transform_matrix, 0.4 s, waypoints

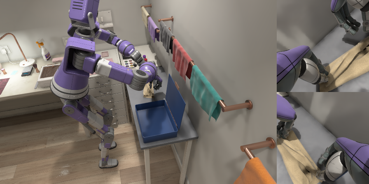R 469 0 799, -34 0 -94, 91 25 -33, 18, tips 15 30 124, 21 63 126, 4 64 126, -13 64 122. L 457 154 774, -9 0 -100, -97 21 9, 0, tips 14 -39 126, 21 -52 126, 4 -49 125, -13 -47 122. Base. Camera 232 -1137 1757, 8 75 -65, 99 -16 -6
right matrix: -0.231 0.911 -0.341 0.469 0.969 0.245 -0.002 0.000 0.082 -0.331 -0.940 0.799; gripper: 0.018; thumb: 0.015 0.030 0.124; index: 0.021 0.063 0.126; middle: 0.004 0.064 0.126; ring: -0.013 0.064 0.122
left matrix: -0.213 -0.973 -0.094 0.457 -0.977 0.214 -0.004 0.154 0.024 0.091 -0.996 0.774; gripper: 0.000; thumb: 0.014 -0.039 0.126; index: 0.021 -0.052 0.126; middle: 0.004 -0.049 0.125; ring: -0.013 -0.047 0.122
base: 0.000 0.000 0.000

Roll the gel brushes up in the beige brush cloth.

right matrix: -0.231 0.913 -0.335 0.469 0.970 0.245 -0.003 0.000 0.080 -0.325 -0.942 0.799; thumb: 0.015 0.029 0.124; middle: 0.004 0.065 0.125
left matrix: -0.268 -0.962 -0.042 0.446 -0.963 0.269 -0.007 0.159 0.018 0.039 -0.999 0.778; thumb: 0.015 -0.049 0.123; index: 0.020 -0.045 0.124; middle: 0.004 -0.048 0.125
